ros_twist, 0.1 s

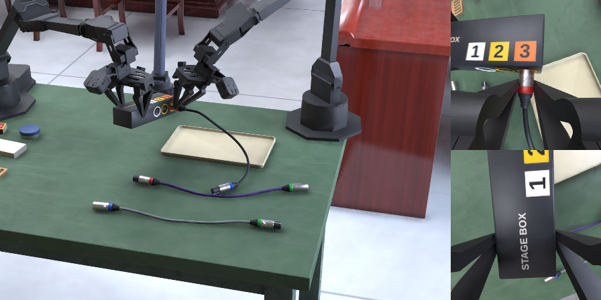R 342 6 146, -7 11 -99, 47 88 6, 60. L 268 109 133, 6 -49 -87, -84 45 -31, 18. Camera 1940 431 927, -87 -11 -48, -12 99 0

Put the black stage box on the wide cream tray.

right_twist: {linear: {x: -0.054, y: 0.077, z: -0.110}, angular: {x: 0.55, y: 0.83, z: -0.54}}
right_gripper: {position: 0.056}
left_twist: {linear: {x: 0.007, y: 0.121, z: -0.105}, angular: {x: 0.02, y: 0.04, z: -0.59}}
left_gripper: {position: 0.014}
